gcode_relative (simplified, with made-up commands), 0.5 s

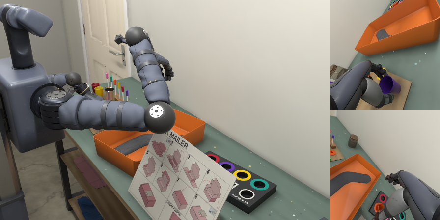R 459 -200 1274, 0 0 -100, 97 26 0, 96, tips 15 -12 123, 21 106 124, 4 106 125, -13 107 122, -28 104 102. L 413 244 954, 0 0 -100, -70 71 0, 41, tips 15 -18 124, 24 -75 126, 6 -73 126, -10 -40 64, -21 -39 57. Base. Camera -270 -1248 1783, 53 72 -44, 80 -60 -2

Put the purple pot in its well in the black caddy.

T2 G91 G1 X0.7 Y0.4 Z16.7 A0.0 B0.0 C0.0 S25.0
T2 M100 (thumb) -0.5 -1.4 -0.3
T2 M100 (index) 0.2 3.1 -0.3
T2 M100 (middle) 0.0 1.4 -0.5
T2 M100 (ring) 0.1 0.1 -3.8
T2 M100 (little) 0.5 -1.0 -2.6
